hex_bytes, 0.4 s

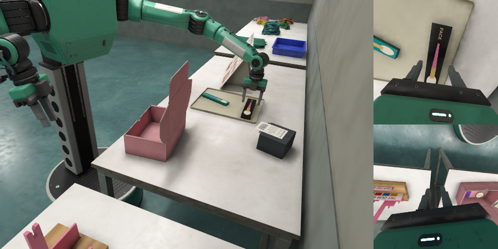R -384 400 647, 26 96 -2, 9 0 100, 26. L 355 566 1174, -1 100 1, 93 1 -36, 68. Base. Camera 1422, 3 52 85, 100 -5 0

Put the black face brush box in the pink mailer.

800800800800800800C437FE7FD94080C801821763800800800
